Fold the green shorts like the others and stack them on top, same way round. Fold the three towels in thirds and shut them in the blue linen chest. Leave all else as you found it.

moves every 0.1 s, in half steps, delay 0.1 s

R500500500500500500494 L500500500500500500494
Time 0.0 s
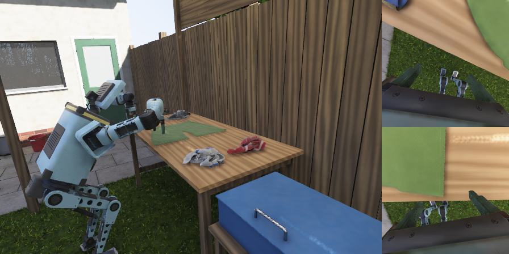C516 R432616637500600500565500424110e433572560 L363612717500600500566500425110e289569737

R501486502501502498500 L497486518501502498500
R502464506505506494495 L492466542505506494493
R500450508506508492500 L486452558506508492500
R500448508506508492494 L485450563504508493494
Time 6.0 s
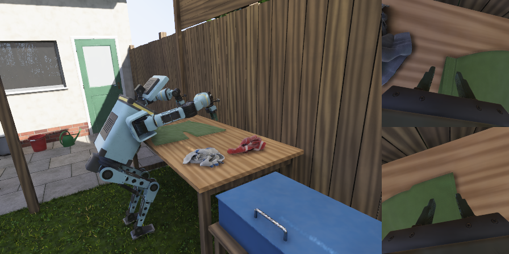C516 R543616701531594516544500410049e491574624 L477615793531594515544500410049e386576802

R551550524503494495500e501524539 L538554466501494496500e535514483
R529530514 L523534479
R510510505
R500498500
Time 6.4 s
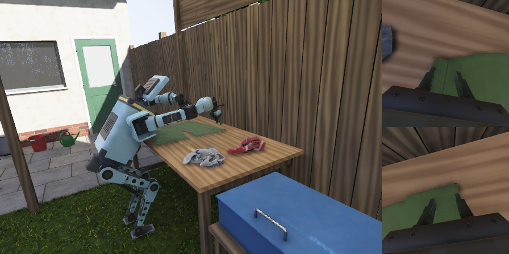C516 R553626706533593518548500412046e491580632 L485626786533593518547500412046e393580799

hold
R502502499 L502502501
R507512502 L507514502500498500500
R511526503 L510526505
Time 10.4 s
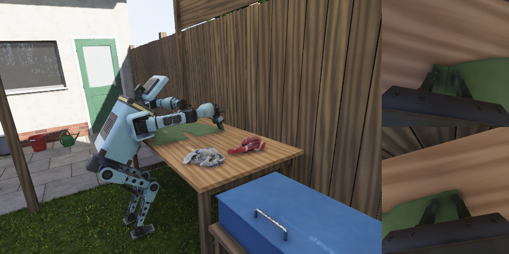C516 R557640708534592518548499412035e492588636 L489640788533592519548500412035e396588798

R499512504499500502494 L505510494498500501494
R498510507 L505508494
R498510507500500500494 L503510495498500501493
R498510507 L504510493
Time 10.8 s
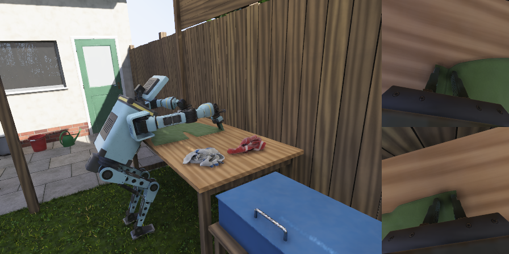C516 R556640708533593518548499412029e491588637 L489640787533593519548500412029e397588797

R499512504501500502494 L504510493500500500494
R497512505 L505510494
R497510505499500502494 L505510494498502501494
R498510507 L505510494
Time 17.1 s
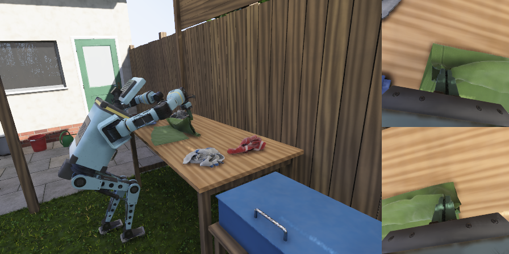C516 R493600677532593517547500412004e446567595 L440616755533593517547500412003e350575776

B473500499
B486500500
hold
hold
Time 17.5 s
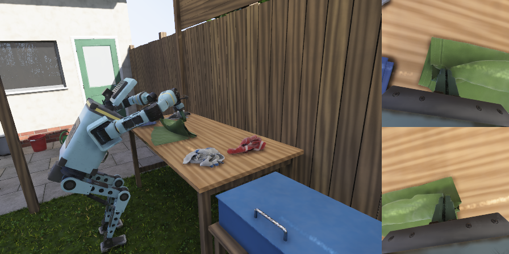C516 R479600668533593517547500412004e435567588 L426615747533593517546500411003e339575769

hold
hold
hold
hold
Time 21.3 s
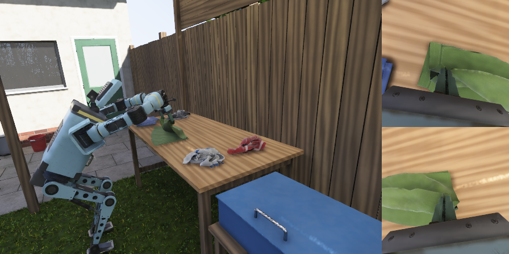C516 R457601656532593517547500412004e412567576 L428616747533593517546500411003e334577743

hold
hold
hold
hold
R492504500502500493500 L494500502505500494500
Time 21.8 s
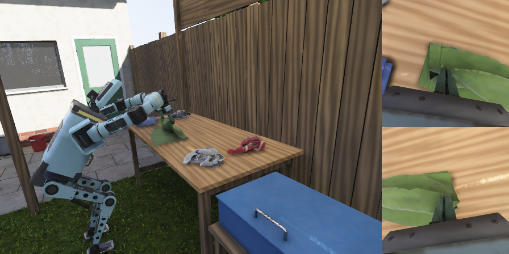C516 R457601656532593517547500412004e412567576 L428616747533593517546500411003e334577743

R480506502507500488500 L485500500507498488500
R475508499508500485500 L481498499508498485500
R475508499508498485500 L481500499508500485500
R475512499508498485500 L484502501506500486500
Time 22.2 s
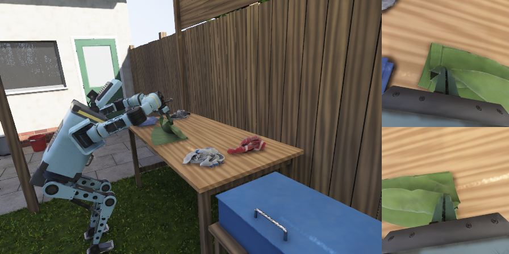C516 R454602657538590520547500412004e412567571 L426616747538590521547501412003e328577749

R475512501508500485500 L485504500506498486500
R475512499507500488500 L485504500508498485500
R474512497507500488500 L485504500508498485500
R476514497508500485500 L485504500508500485500
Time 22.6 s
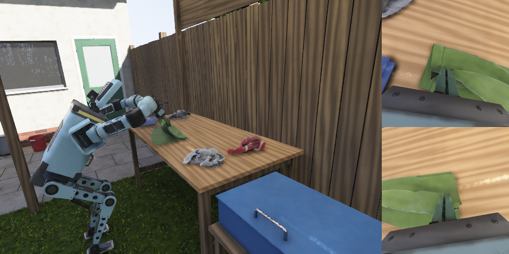C516 R448604656549583526547500412004e412569565 L422616747549583527547500412003e321579755

R475516499508498485500 L485504498508500485500
R474516497507500488500e497502484 L485504500506498486500e476498518
R472516496507500488500 L487506500507500488500
R472516496508500485500 L487506500507500488500
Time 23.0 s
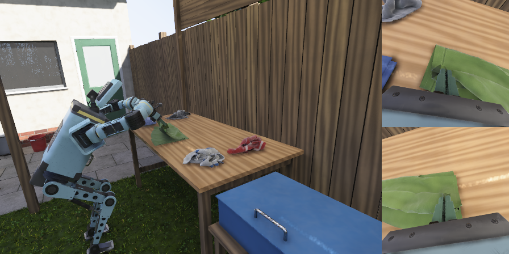C516 R442608656558576531548500412004e412571561 L419617747558575532548500412003e315579759

R474520495506500486500 L487508500507500488500
R472522496507500488500 L487510500509500487500
R471524494507500488500 L487512500508500485500
R473524493506500486500 L489512499506498486500
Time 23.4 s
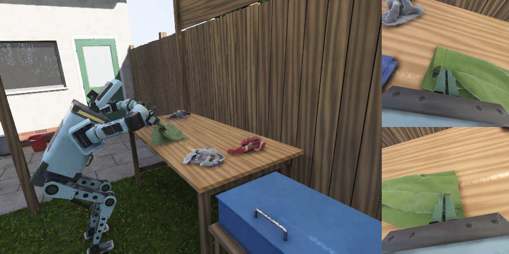C516 R436612655565567535548500412004e412573559 L416619747565567536548500412003e311582762

R470524492506500486500 L489512499507498488500
R469526493507500488500 L489512499509500487500
R471526494507500488500e505512503 L489512499507500488500
R482516497504500493500 L494508500504500493500
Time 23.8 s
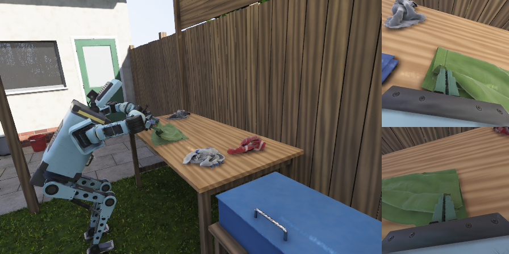C516 R429617653572558539548500412004e413577558 L413622746572558539548500412003e307585764

hold
hold
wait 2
L500500500
hold
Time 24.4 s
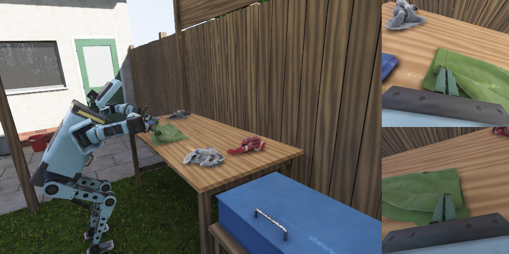C516 R427619653574555540548500412004e413578559 L413623746574555540548500412003e306587765

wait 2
R519484507503500495500 L512490505503500495500
R536470516507500489500 L522482510505500490500
R543464518507500488500 L527480513507500488500e509496495
R543464518507500488500 L527480513506500486500
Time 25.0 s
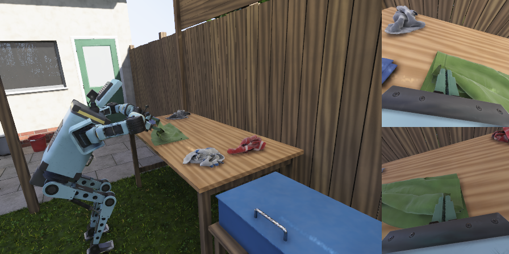C516 R432615655576550542548500412004e413578559 L416620748576550542548500412003e307587764

R541464519507500488500 L525480513507500488500
R541466519507500488500e500496506 L526482511507500488500
R541464519507500488500e499490504 L527480513507500488500
R541466517507500488500 L525480513507500488500
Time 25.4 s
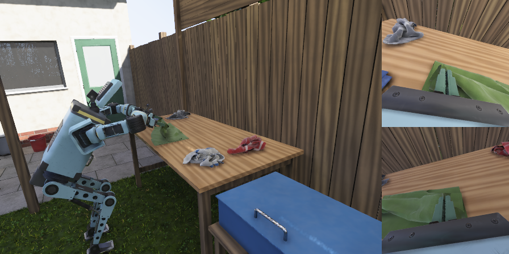C516 R440608659580542543548500412004e413577560 L421617750580541543548500412003e309587763

R541466519507500488500 L525478513507500488500
R541468519507500488500 L526484511507500488500
R543466518507500488500 L527482513507500488500
R541468517507500488500e501496510 L525482513507500488500e511504495
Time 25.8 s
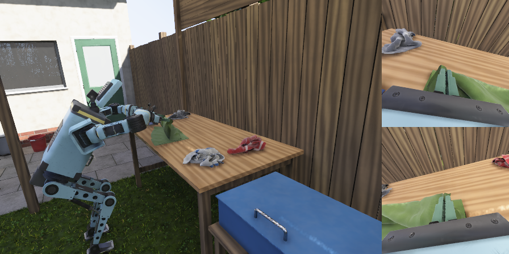C516 R451600664584531545548500412004e413576562 L428612753584530545547500412003e312589762

R541468517507500488500e502494512 L525482513507500488500e511500495
R541468519507500488500e502498514 L527482513505500488500
R541468519505500490500e502498514 L527484513505498490500
R541470517506500492500e502498512 L524486511505498490500
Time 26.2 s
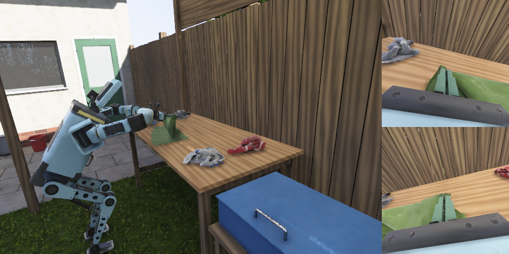C516 R460593668586521547548500412004e414576564 L433608756586521546548500412003e315589761

R541470517506500492500 L524484511503500491500
R541470517503500491500 L525486513504500493500
R541470519503500491500 L527484513506500492500
R539472520504500493500 L526486511503500491500
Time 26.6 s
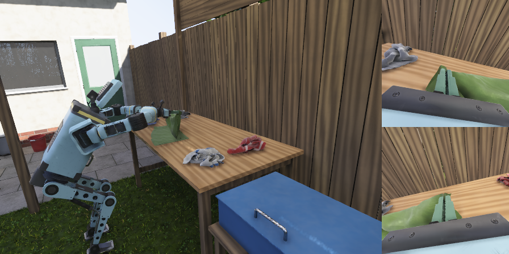C516 R468587671587515547548500412004e414575568 L438605758587515547548500412003e318591759

R539472518506500492500e501494525 L525486513503500491500
R541472517506500492500 L525486513504500493500
R541472517504500493500 L525486513504500493500
R541474517503500491500 L527488513506500492500
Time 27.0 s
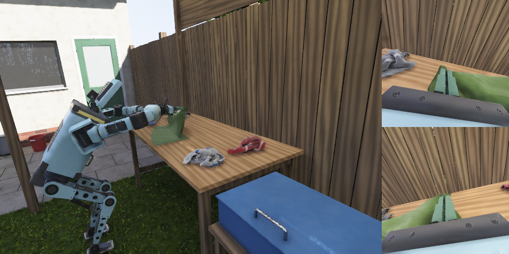C516 R478580676588507547547501412004e414575573 L445602762588507548548500412003e322592756

R541472517503500491500 L526486511506500492500
R541474517504500493500 L524486511503500491500e521502485
R539474518506500492500 L525488513503500491500e520500484
R536476516506500492500 L524488511504500493500
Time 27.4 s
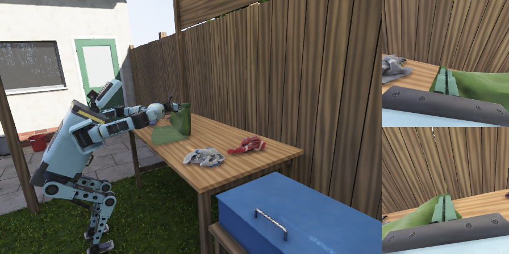C516 R487575680588500548548500412004e415576579 L451599764588499548548500412003e326594753

R524484510 L514494506
hold
hold
L500498500
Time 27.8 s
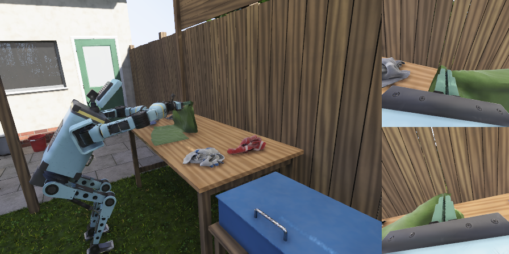C516 R491572682588497548548500412004e415577583 L453598765588497547547500412003e329594751

hold
R500500500 L500498500
hold
hold
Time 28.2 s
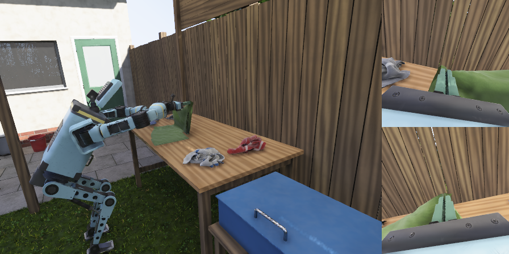C516 R491572682588497548548500412004e415577583 L453598765588497547547500412003e329594751

hold
hold
hold
hold
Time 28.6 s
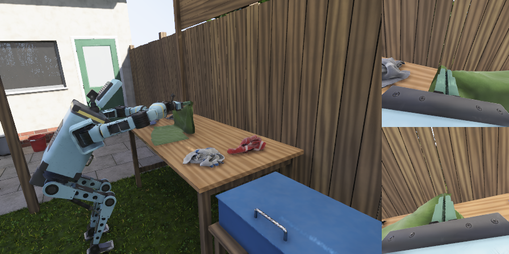C516 R491572682588497548548500412004e415577583 L453598765588497547547500412003e329594751

hold
hold
hold
hold
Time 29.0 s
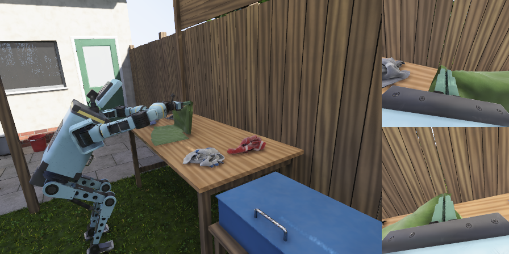C516 R491572682588497548548500412004e415577583 L453598765588497547547500412003e328594751

hold
hold
hold
hold
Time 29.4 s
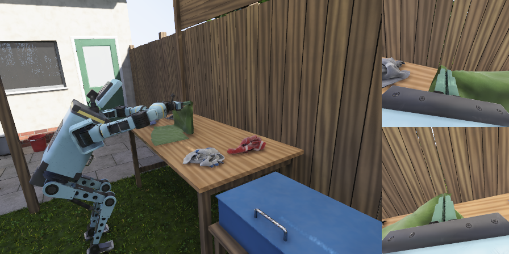C516 R491572682588497548548500412004e415577583 L453598765588497547547500412003e328594751

hold
hold
hold
hold
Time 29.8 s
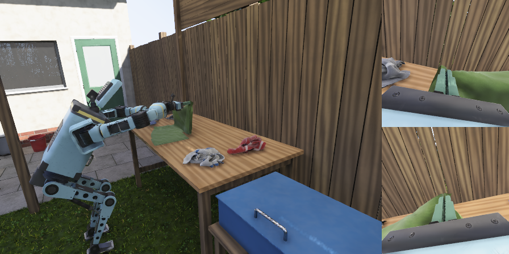C516 R491572682588497548548500412004e415577583 L453598765588497547547500412003e328594751

hold
hold
hold
hold
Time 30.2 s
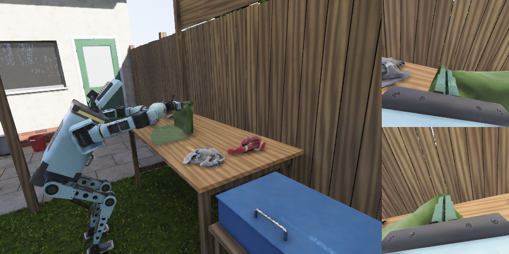C516 R491572682588497548548500412004e415577583 L453598765588497547547500412003e328594751

R486500494 L493500498
R472502490e500494479 L488500495
R467502487e498492473 L486502494502498499500
R467504487499500498500e499496477 L484502494
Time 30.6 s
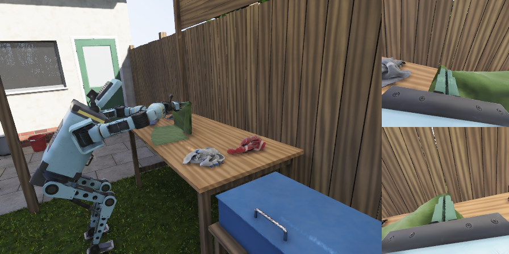C516 R488572681588497548548500412004e415576581 L452598765588497547547500412003e327594752

R469508486e499498477 L484506494
R469504488e501502481 L484502494
R469506488e500504479 L483504493
R471510488e500504479 L484506494
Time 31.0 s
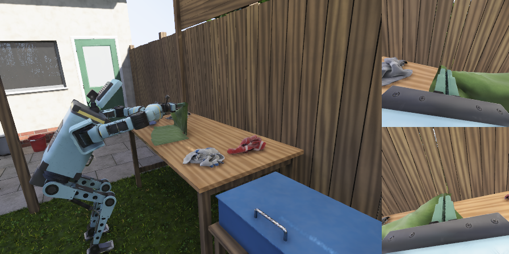C516 R481573678588496548548500412004e415576576 L449598763588496548548500412003e325594754

R473510487e499498482 L485506492
R474514489e499502484 L483508493
R474518489 L481512493
R476518489 L483510493
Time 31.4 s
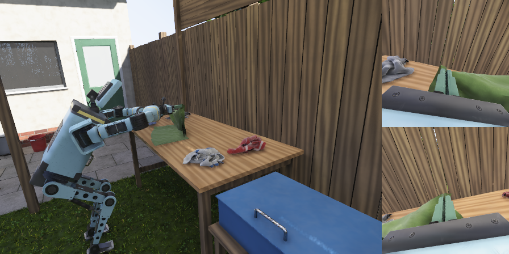C516 R474577675588496548548500412004e415576572 L444601762588496548548500412003e322595756

R476522489 L483512491
R476526490 L481514491
R476528490 L481516493
R476528489 L481516493
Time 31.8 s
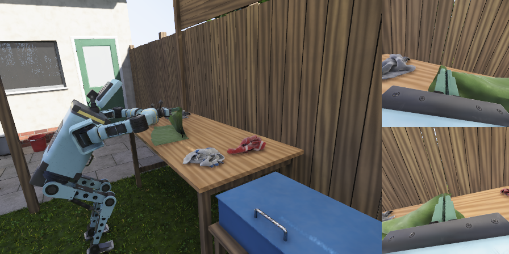C516 R469582673588496548548500412004e415579569 L440603760588496548548500412003e319597758

R476528489e501508489 L481516491
R476528490e500506492 L483514493
R476528489 L485514492
R476528489 L486512494
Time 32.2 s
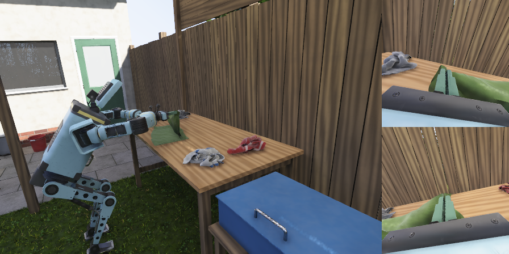C516 R464587670588496548548500412004e415581567 L437606758588496548548500412003e317599760

R476528489499500502500 L484512494499498502500e491498505
R476528489497500505500 L486512494497500505500e493494504
R474528489497500505500 L488512493497500505500e493496504
R474530489497500505500 L486512494497500505500
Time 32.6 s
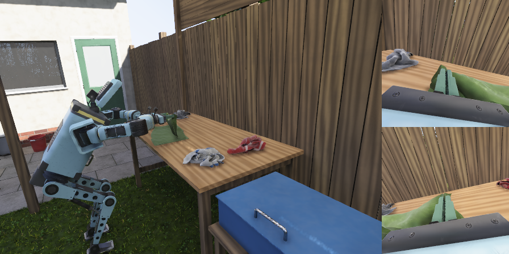C516 R458593668588498548548500412004e415584565 L433609757588498548548500412003e315599761

R474530489496500507500 L486510496497500505500
R476528489 L488510495495500506500
R474528489497500505500 L488510493495500506500
R474530489496500507500e499504498 L488510493498500507500
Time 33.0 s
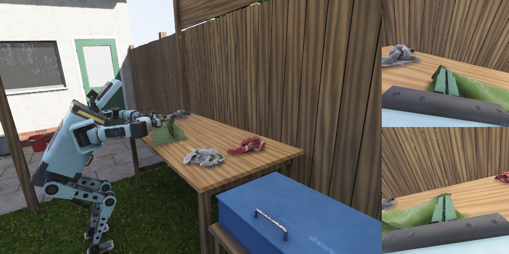C516 R452601665588503548548500412004e415586563 L430612755588504548548500412003e313599762

R474530489496500507500e499502498 L488510495498500507500
R476530489497500505500e499506498 L489510497497500505500
R474530489497500505500 L488508495497500505500
R473530487497500505500 L490510495495500506500
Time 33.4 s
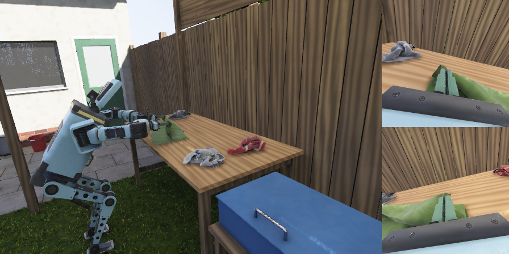C516 R446607662587509548548500412004e415587562 L427614754587509548548500412003e311599763

R473532487497500505500 L490510495495500506500
R474530491497500505500 L491508497497500505500
R484518494
hold
